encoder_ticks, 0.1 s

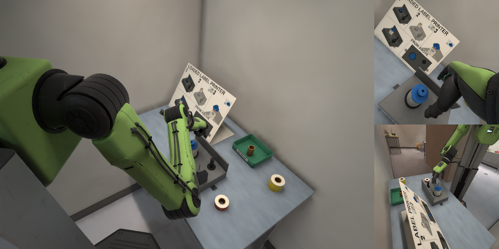R joints -9 29 122 -87 49, 414 -330 182, -1 -2 -100, 78 -62 1, 57, tips 15 -3 124, 15 96 125, 6 43 74, -10 41 66. Torso joints 861. Base. Camera -226 -385 859, 72 10 -68, 14 -99 1
1951,2375,3438,1057,2609,57,15,-3,124,15,96,125,6,43,74,-10,41,66,861,0,0,2048

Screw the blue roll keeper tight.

1946,2423,3491,934,2766,58,15,-3,124,15,97,125,6,43,74,-10,41,66,861,0,0,2048
